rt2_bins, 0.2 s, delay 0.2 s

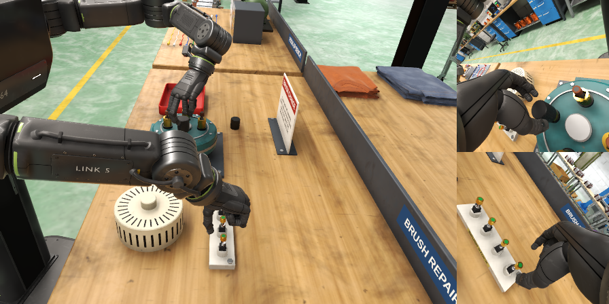R 675 -217 973, 0 0 -100, 81 58 0, 30, tips 13 10 105, 12 69 105, 5 37 62, -9 33 56, -18 33 50. L 507 66 1026, 0 0 -100, 40 92 0, 39, tips 12 -13 105, 20 -65 105, 5 -65 105, -8 -33 55, -18 -32 50. Base. Camera 731 -655 1435, -12 82 -56, 98 19 7

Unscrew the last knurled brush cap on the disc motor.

0 128 128 128 128 128 128 158 128 128 128 128 128 128 128 128 128 128 128 128 128 128 128 128 128 128 128 128 128 175 128 126 128 128 130 128 128 130 128 128 128 128 128 128 128 128 128 128
